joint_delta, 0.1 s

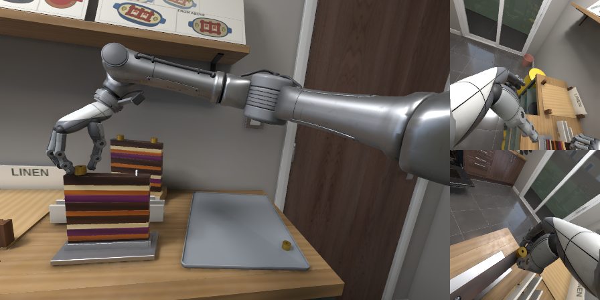R joints 89 38 -67 70 113 -67 -37, 745 -29 219, 1 0 -100, 10 100 0, 24, tips 15 31 134, 25 71 135, 7 71 135, -11 71 131. L joints 93 82 -59 125 -108 88 -22, 575 228 370, 64 -49 -59, -36 -87 33, 104, tips 9 10 133, 25 -112 135, 7 -113 135, -11 -113 131. Torso joints 717. Base. Camera 195 89 386, 66 -72 -21, -72 -69 9

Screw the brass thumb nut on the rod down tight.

R498464533422536422383493t501504500i500495500m500496500r500495500 L501500501501501501501500 B500500500
